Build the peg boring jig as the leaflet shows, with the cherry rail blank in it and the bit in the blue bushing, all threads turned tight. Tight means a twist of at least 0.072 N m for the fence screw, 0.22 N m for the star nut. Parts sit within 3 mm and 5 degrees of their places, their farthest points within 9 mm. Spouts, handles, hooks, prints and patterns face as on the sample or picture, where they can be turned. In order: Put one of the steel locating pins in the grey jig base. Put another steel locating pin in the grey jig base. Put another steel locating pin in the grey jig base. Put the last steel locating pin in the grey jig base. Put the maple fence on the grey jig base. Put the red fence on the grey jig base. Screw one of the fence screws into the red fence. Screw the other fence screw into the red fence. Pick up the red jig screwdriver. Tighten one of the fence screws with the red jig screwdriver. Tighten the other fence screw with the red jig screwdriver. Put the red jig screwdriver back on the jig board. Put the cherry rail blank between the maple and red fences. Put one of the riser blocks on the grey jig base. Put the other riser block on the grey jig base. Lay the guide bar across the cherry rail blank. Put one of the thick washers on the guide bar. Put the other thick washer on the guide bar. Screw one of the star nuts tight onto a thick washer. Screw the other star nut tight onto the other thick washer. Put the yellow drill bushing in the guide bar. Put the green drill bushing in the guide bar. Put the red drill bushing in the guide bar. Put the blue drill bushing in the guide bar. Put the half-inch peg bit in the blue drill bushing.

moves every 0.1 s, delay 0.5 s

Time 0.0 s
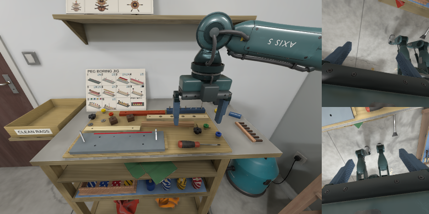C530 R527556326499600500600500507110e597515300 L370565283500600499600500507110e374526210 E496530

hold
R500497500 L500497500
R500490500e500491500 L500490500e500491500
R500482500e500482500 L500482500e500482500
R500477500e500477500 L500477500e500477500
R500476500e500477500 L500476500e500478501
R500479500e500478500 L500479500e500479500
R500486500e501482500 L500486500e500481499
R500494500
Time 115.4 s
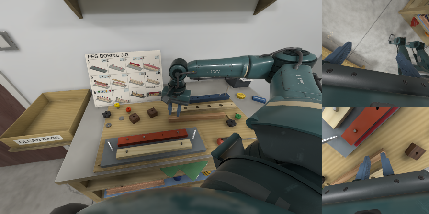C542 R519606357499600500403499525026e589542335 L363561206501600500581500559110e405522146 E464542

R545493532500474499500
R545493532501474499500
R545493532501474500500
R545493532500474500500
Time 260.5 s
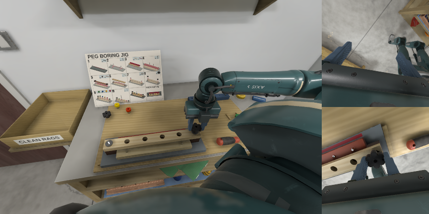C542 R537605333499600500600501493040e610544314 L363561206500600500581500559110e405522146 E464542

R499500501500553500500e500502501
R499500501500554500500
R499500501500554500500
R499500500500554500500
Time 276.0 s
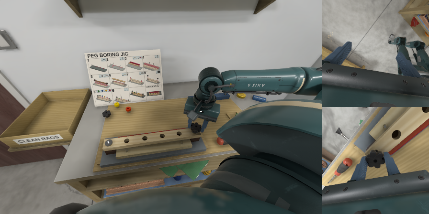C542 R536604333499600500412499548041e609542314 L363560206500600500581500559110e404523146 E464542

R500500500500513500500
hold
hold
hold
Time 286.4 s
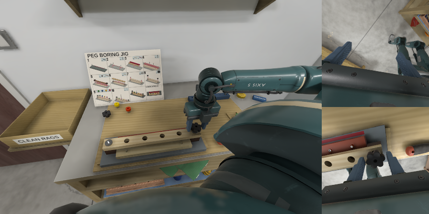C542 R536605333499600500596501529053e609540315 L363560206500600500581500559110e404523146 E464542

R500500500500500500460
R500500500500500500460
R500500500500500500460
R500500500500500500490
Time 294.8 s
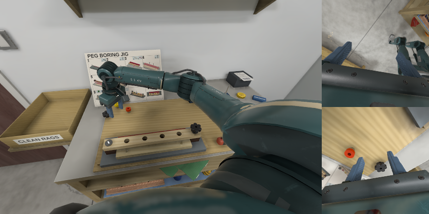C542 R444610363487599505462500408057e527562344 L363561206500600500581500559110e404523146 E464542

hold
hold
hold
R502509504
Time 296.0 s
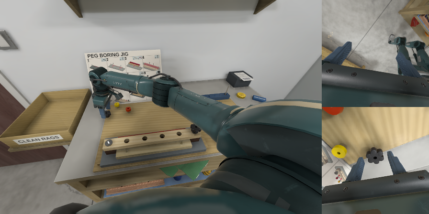C542 R429619370482598501497500400057e506562335 L363561206500600500581500559110e404523146 E464542

R500500500500500500460
R500500500500500500460
R500500500500500500490
R500500500500500500490
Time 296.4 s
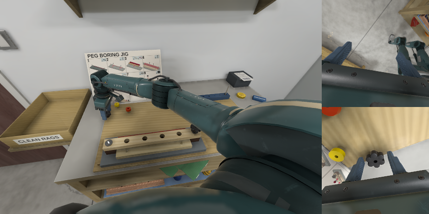C542 R429621370482598501498500400057e505563335 L363561206500600500581500559110e404523146 E464542

R500500500500500500490
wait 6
R501489496500487500500
R503479490500473500500
R508476480500462500500
R512481470499456500500
R515483466499454500500
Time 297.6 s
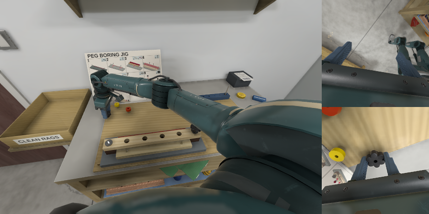C542 R429621370482598501498500400040e505563335 L363561206500600500581500559110e404523146 E464542

R515484464500453500500
R516484464500453499500
R516483464499453499500
R516483465499453499500
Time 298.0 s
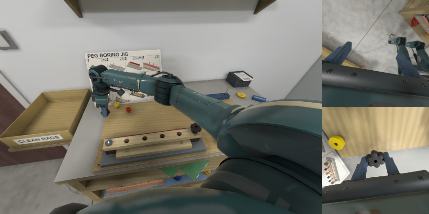C542 R430615366483598496531501405040e508561337 L363561206500600500581500559110e404523146 E464542

R516484465499453500500
R515484465500453500500
R515484466500453499500
R516487466500453499500e498489501
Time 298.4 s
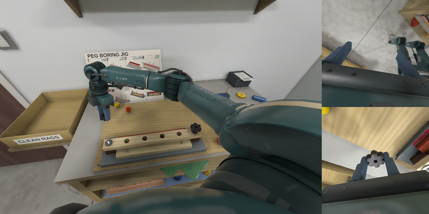C542 R437608351490599487584502446040e515560341 L363561206500600500581500559110e404523146 E464542

R515490466499454499500e498486501
R514495470499459500500e500482502
R511498475499467500500e499486501
R507500486500481500500
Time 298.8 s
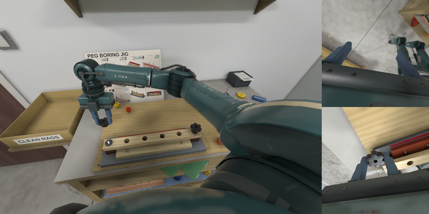C542 R443601336501599483599501512040e518557342 L363561206500600500581500559110e404523146 E464542

R503500495500493500500
hold
hold
R499506500
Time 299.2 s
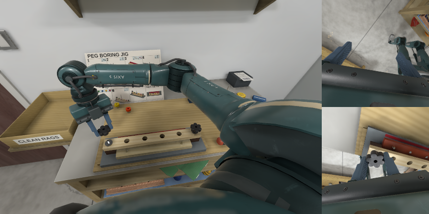C542 R450597322511599488571500570040e517551343 L363561206500600500581500559110e404523146 E464542

R499511500
R499512500
R500510500
R500508500
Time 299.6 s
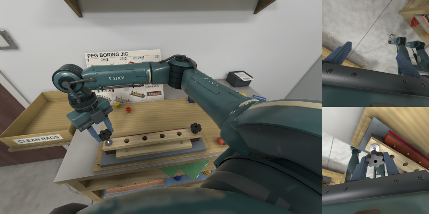C542 R452597319513599490558500581040e517549343 L363560206500600500581500559110e404523146 E464542

R500507500
R500504500
R500502500
hold
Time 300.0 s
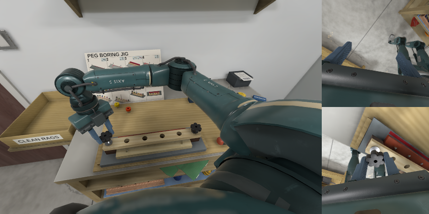C542 R452600319513599490558500581040e517551343 L363560206500600500581500559110e404523146 E464542

hold
R500501500500500500516
hold
hold
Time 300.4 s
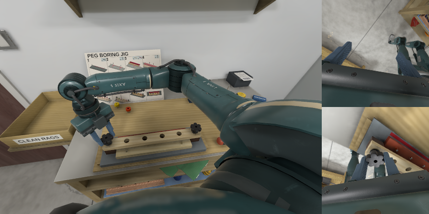C542 R452603319513599490558500581040e517552343 L363560206500600500581500559110e404523146 E464542

hold
R500499500501500502500
R499499500504500505500
R499499500506500508500
R500500500507500510500
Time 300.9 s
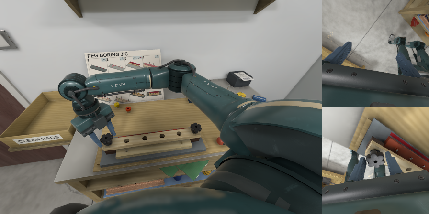C542 R452603319513599490559500581052e517553343 L363560206500600500581500559110e404523146 E464542

R500501500506500508500
hold
hold
hold
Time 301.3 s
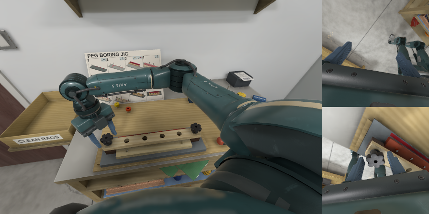C542 R452603319510599492559500581056e518552343 L363560206500600500581500559110e404523146 E464542

R500500500500500500460
R500500500500500500460
R500500500500500500460
R500500500500500500460
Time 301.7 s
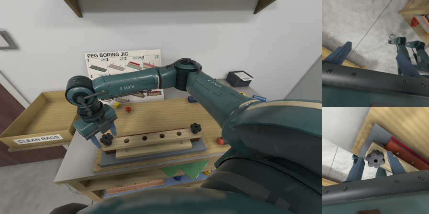C542 R451603319500600500558500581056e522552344 L363560206500600500581500559110e404523146 E464542

R500500499500500500490
R500500500500500500490
R500500500500500500490
hold
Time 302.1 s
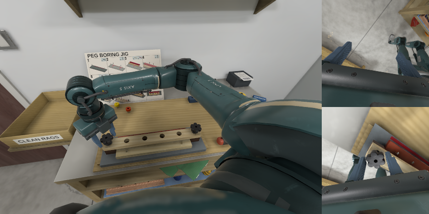C542 R451603319500600500558500581044e522552344 L363560206500600500581500559110e404523146 E464542

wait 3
R500500500500521500500
R500500500500543500500
R500500500500552500500
R500500500500553500500
R500500500500553500500
R500500499500553500500
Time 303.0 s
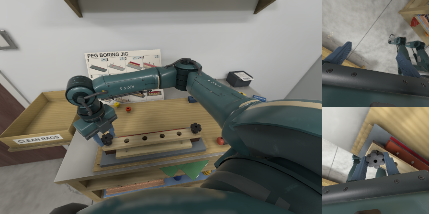C542 R452603319500600501559500581040e522552344 L363560206500600500581500559110e404523146 E464542

R500500499500553500500
R499500499500553500500
R499500500501553500500
R499500500501553500500
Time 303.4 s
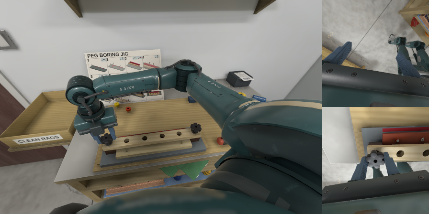C542 R452603319500600500596500526040e522553344 L363560206500600500581500559110e404523146 E464542

R499500500500553500500
R499500500500553500500
R499500500501553500500
R499500500501553500500
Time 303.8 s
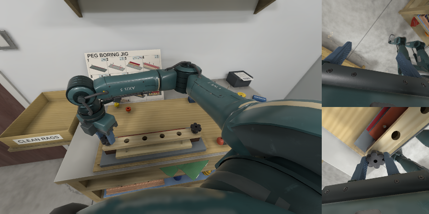C542 R452603319500600500588500452040e522555344 L363560206500600500581500559110e404523146 E464542

R499500500500553500500
R499500500500553500500
R499500500501554500500
R499500500500554500500
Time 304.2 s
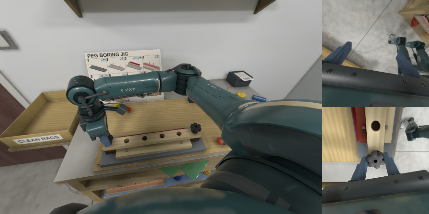C542 R452603319500600500529500404040e522557344 L363560206500600500581500559110e404523146 E464542

R499500500500553500500
R499500501500553499500
R499500501500553499500
R499500500500553500500
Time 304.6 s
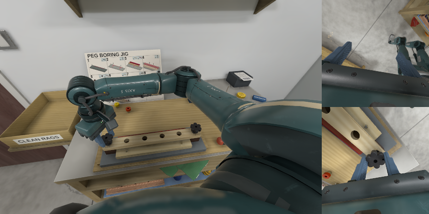C542 R452603319500600500454500411040e522559344 L363560206500600500581500559110e404523146 E464542

R500500500500553500500
R500500500500553499500
R500500500500553499500e499502499
R500500500500549500512
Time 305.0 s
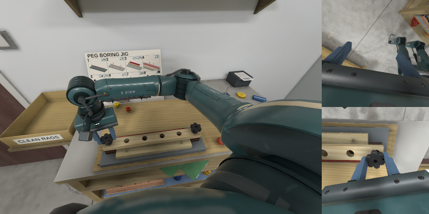C542 R452603319500600500405500468040e522561343 L363560206500600500581500559110e404523146 E464542

R500500500500532500500
hold
R500500500500502499500
hold
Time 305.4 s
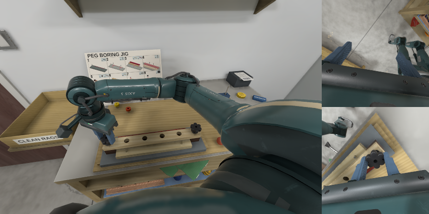C542 R452603319499600500410499543040e522563342 L363560206500600500581500559110e404523146 E464542

hold
R500500500500477500500
R500500500500454500500
R500500500500444500500
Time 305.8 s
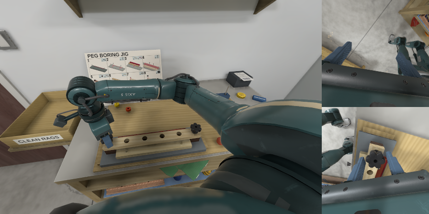C542 R452604319499600500440499580052e522564342 L363561206500600500581500559110e404523146 E464542

R500500500500443500500
R500500500500443500500
R500500500500443500500
R500500500500443500500
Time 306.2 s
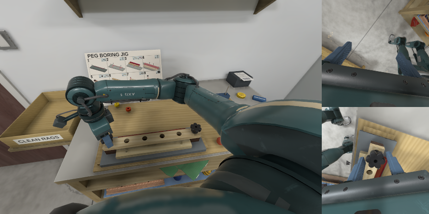C542 R452604319500600500431500572052e521564342 L363561206500600500581500559110e404523146 E464542

R500500500500443500500
R500500500500443500500
R500500500500443500500
R500500500500443500500
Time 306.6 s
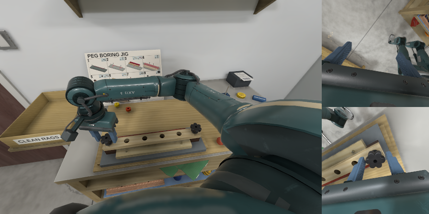C542 R452604319500600501400500499052e522561343 L363561206500600500581500559110e404523146 E464542

R500500500499443500500
R500500500499444499500
R500500501500444500500
R500500500500443500500
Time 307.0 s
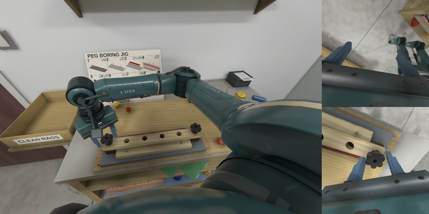C542 R452604319500600501433500425052e522558344 L363561206500600500581500559110e404523146 E464542

R500500500500443500500
R500500500500443500500
R500500500500443500500
R500500500500443500500
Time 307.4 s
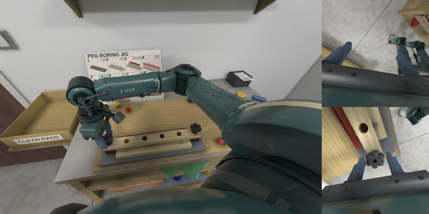C542 R452604319500600500509500400052e522556344 L363561206500600500581500559110e404523146 E464542

R500500500499443500500
R500500500499443500500
R500500500500443500500
R500500500500443500500
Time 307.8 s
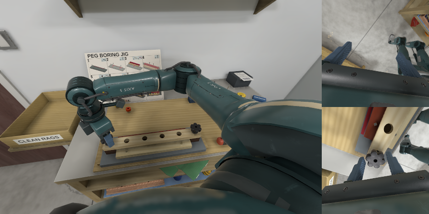C542 R452604319500600501580500440052e522555344 L363561206500600500581500559110e404523146 E464542

R500500500500444500500
R500500500500444500500
R500500500500447500500
R500500500500466500500
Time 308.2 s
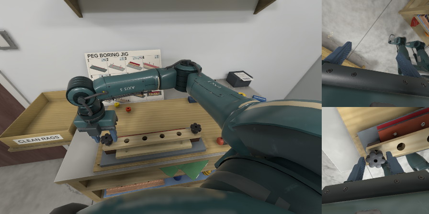C542 R452604319500600500598500518052e522553344 L363561206500600500581500559110e404523146 E464542

R500500500500487500500
hold
R500500500500500500460
R500500500500500500460
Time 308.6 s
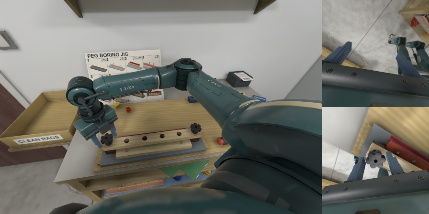C542 R452604319500600500554500584052e522552345 L363561206500600500581500559110e404523146 E464542

R500500500500500500460
R500500500500500500490
R500500500500500500490
R500500500500500500490
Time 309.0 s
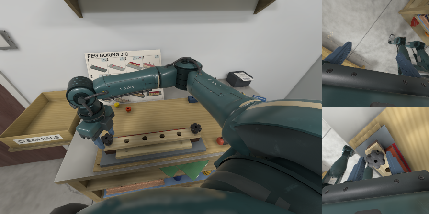C542 R452604319500600500526500597052e522551345 L363561206500600500581500559110e404523146 E464542

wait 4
R500500500500523500500
R500500500500546500500
R500500500500557500500
R500500500500557500500
R500500499500557500500
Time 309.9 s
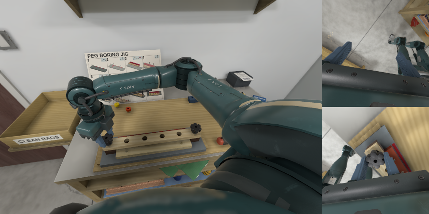C542 R452604319500600500525500597040e522551345 L363561206500600500581500559110e404523146 E464542

R500500499500557500500
R500500499500557500500
R500500499500557500500
R500500499500557500500
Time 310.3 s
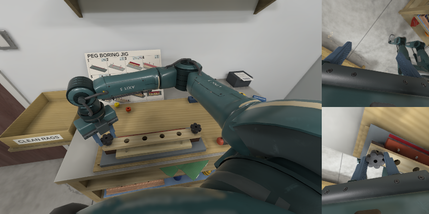C542 R452604319500600500578500563040e522552345 L363561206500600500581500559110e404523146 E464542

R500500499500557500500
R500500499500556500500
R499500500500556500500
R499500500500557500500
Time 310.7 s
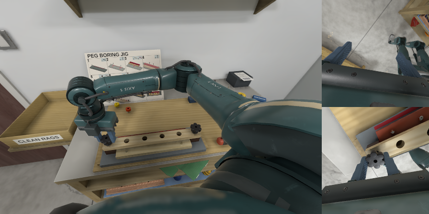C542 R452604319500600500599500485040e522554344 L363561206500600500581500559110e404523146 E464542

R499500500500557500500
R499500500500557500500
R499500500500557500500
R499500500500557500500
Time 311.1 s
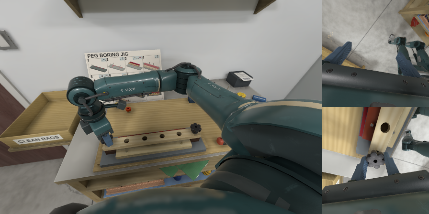C542 R452604319500600500557500418040e522555344 L363561206500600500581500559110e404523146 E464542

R499500500500557500500
R499500500500557500500
R499500500500557500500
R499500500500557500500
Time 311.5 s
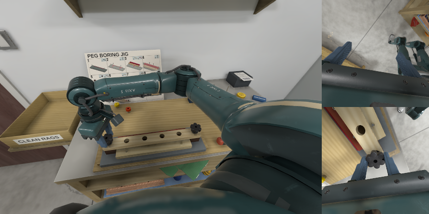C542 R452604319500600500478500403040e522557344 L363560206500600500581500559110e404523146 E464542

R499500500500557500500
R500500500500557500500
R500500500500557500500
R500500500500557499500
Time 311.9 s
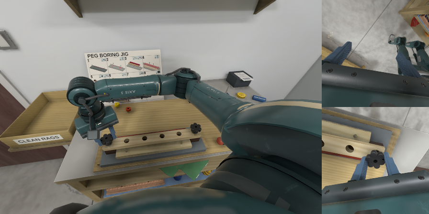C542 R452604319499600500413500450040e522560343 L363560206500600500581500559110e404523146 E464542

R500500500500553500512
R500500500500534500500
R500500500500513499500
hold
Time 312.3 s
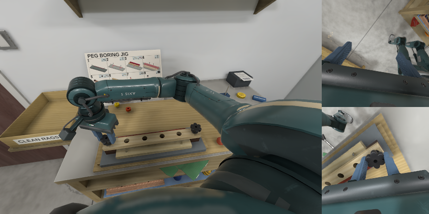C542 R452604319499600500405499530040e522562343 L363561206500600500581500559110e404523146 E464542

R500500500500500500500
hold
hold
R500500500500477500500
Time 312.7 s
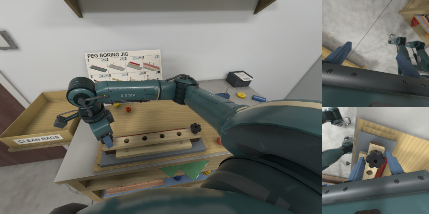C542 R452604319499600501439499580052e522565342 L363561206500600500581500559110e404523146 E464542

R500500500500454500500
R500500501500444500500
R500500500500443500500
R500500500500443500500
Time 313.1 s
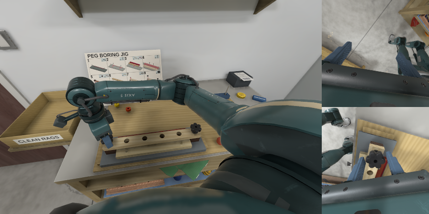C542 R451604319500600501440499580052e521565342 L363561206500600500581500559110e404523146 E464542

R500500500500443500500
R500500500500443500500
R500500500500443500500
R500500500500443500500
